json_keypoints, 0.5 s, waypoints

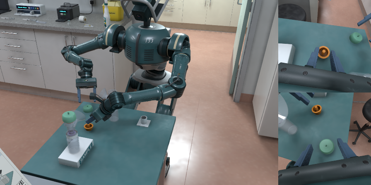R 440 -159 60, 56 38 -74, 56 -83 0, 70. L 584 -27 68, 3 -72 -70, -100 -4 0, 32. Base. Camera 1380 645 796, -77 -40 -50, -46 89 0
{"right": {"points": [372.9, -204.5, 149.1, 414.1, -121.6, 60.4, 465.0, -196.1, 60.3]}, "left": {"points": [581.0, 59.5, 151.2, 558.5, -27.6, 67.7, 609.9, -25.5, 67.5]}, "base": [0.0, 0.0, 0.000]}

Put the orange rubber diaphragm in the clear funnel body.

{"right": {"points": [379.8, -200.3, 125.4, 422.8, -119.4, 36.7, 470.8, -191.0, 36.6]}, "left": {"points": [580.4, 44.1, 136.9, 563.5, -42.5, 52.9, 605.0, -40.8, 53.1]}}
